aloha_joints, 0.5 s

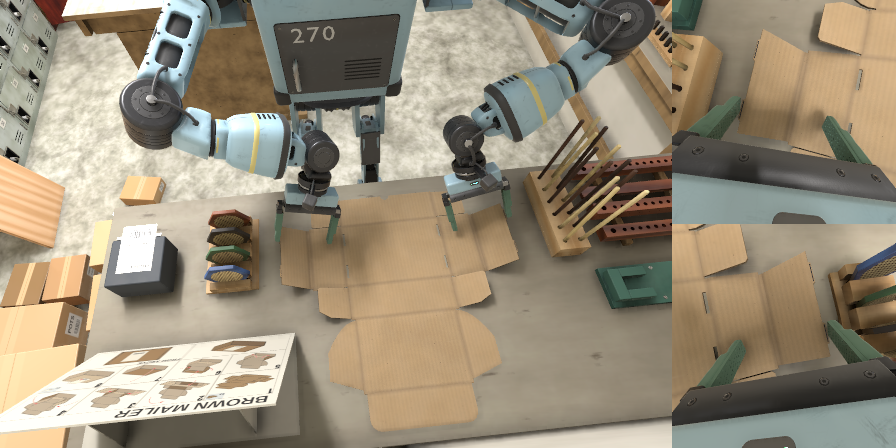R joints 94 20 -115 110 -136 87 -83, 445 -111 46, 51 -26 -82, 0 -96 29, 110. L joints 98 50 -122 122 34 -77 88, 437 297 48, 51 29 -81, 5 -95 -31, 110. Torso joints 504. Base. Camera 838 -40 840, -47 0 -89, 8 100 -4
[1.712, 0.878, -2.130, 2.128, 0.585, -1.349, 1.529, 1.00, 1.639, 0.349, -2.002, 1.915, -2.365, 1.522, -1.453, 1.00, 0.504, 0.000, 0.000, 0.000]

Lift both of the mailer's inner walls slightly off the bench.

[1.749, 0.842, -2.095, 2.159, 0.690, -1.399, 1.554, 0.64, 1.682, 0.326, -1.945, 1.904, -2.258, 1.540, -1.511, 0.97, 0.503, 0.000, 0.000, -0.001]
